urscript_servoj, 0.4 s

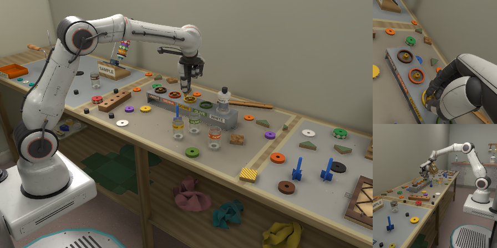R joints 13 25 80 17 66 -84, 726 -26 943, -1 1 -100, 78 63 0, 8, tips 22 51 177, 34 78 178, 9 82 178, -14 61 79, -31 59 72. Torso joints 375. Base. Camera -229 -932 1518, 63 59 -50, 69 -73 1
servoj([0.2198, 0.4297, 1.3965, 0.2997, 1.1475, -1.4706])
rq_move(240)
set_thumb([0.022, 0.051, 0.177])
set_index([0.034, 0.078, 0.178])
set_middle([0.009, 0.082, 0.178])
set_ring([-0.014, 0.061, 0.079])
set_little([-0.031, 0.059, 0.072])
set_torso([0.375])
set_base([0.000, 0.000, 0.0000])

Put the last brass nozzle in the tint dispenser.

servoj([0.3168, 0.6100, 1.1492, 0.2558, 1.2582, -1.5287])
rq_move(255)
set_thumb([0.023, 0.064, 0.173])
set_index([0.033, 0.073, 0.176])
set_middle([0.009, 0.075, 0.175])
set_ring([-0.015, 0.060, 0.079])
set_base([0.000, 0.000, -0.0002])
